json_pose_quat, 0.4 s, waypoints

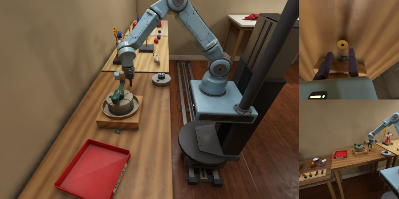R 563 105 60, 1 0 -100, -92 -40 -1, 41. Base. Camera 382 834 557, 7 -77 -64, -100 -8 -2
{"arm": {"position": [0.563, 0.105, 0.060], "rotation": [0.003, -0.836, 0.549, -0.004], "gripper": 0.041}, "base": [0.000, 0.000, 0.000]}

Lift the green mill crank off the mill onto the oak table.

{"arm": {"position": [0.561, 0.120, 0.172], "rotation": [0.004, -0.829, 0.559, -0.004], "gripper": 0.051}}
